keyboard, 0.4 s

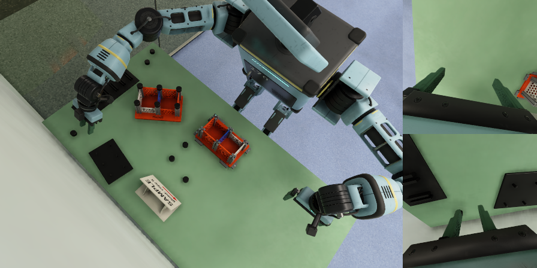R -380 977 439, -27 92 -29, 74 0 -67, 38. L 407 876 116, 0 100 0, -74 0 67, 110. Base. Camera 1028, 7 91 40, 100 -8 0

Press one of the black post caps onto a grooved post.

R> a38 r2 s4 k9 j9
